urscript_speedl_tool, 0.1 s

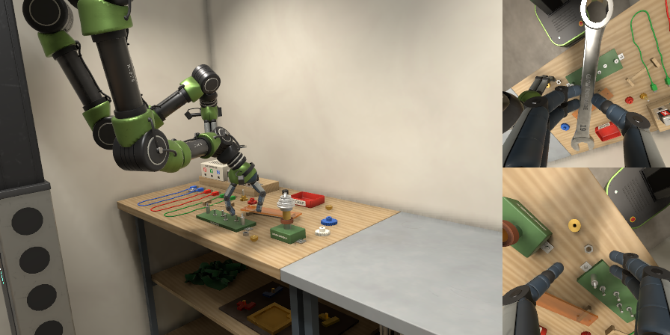R -49 408 1307, 0 100 1, -100 0 -5, 67, tips 0 -42 145, 12 41 146, -12 42 146. L -151 220 1451, 0 100 -9, -8 9 99, 13, tips 0 15 145, 12 -15 146, -12 -15 146. Base. Camera 498, -2 20 98, 100 8 0

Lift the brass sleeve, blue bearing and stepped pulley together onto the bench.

speedl(in_tool([0.059, -0.140, -0.187, 0.01, -0.02, 0.21]), a=5) # right
rq_move(117) # right
set_thumb([0.000, 0.000, 0.000]) # right
set_index([0.000, 0.000, 0.000]) # right
set_middle([0.000, 0.000, 0.000]) # right
speedl(in_tool([0.000, 0.000, 0.000, 0.00, 0.00, 0.00]), a=5) # left
rq_move(255) # left
set_thumb([0.000, 0.000, 0.000]) # left
set_index([0.000, 0.000, 0.000]) # left
set_middle([0.000, 0.000, 0.000]) # left
set_base([0.000, 0.000, 0.00])
